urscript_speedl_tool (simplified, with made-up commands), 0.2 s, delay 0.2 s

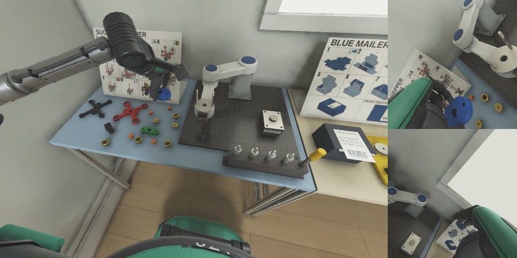R 289 -17 289, 1 100 0, 19 0 98, 96, tips 15 -12 123, 21 106 124, 4 106 125, -13 107 122, -28 104 102. L -118 294 378, -24 97 9, -34 0 -94, 26, tips 15 -18 124, 15 -73 125, 6 -45 63, -10 -43 56, -22 -42 51. Base. Head 11 45. Camera 481, -2 80 60, 100 3 0

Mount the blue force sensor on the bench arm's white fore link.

right: speedl(in_tool([0.000, 0.000, 0.000, 0.00, 0.00, 0.00]), a=5)
right: rq_move(0)
right: set_thumb([0.000, 0.000, 0.000])
right: set_index([0.000, 0.000, 0.000])
right: set_middle([0.000, 0.000, 0.000])
right: set_ring([0.000, 0.000, 0.000])
right: set_little([0.000, 0.000, 0.000])
left: speedl(in_tool([0.177, -0.065, -0.128, -0.02, -0.01, -0.21]), a=5)
left: rq_move(225)
left: set_thumb([0.000, 0.000, 0.000])
left: set_index([0.000, 0.000, 0.000])
left: set_middle([0.000, 0.000, 0.000])
left: set_ring([0.000, 0.000, 0.000])
left: set_little([0.000, 0.000, 0.000])
set_base([0.000, 0.000, 0.00])
set_head([0.00, 0.00])
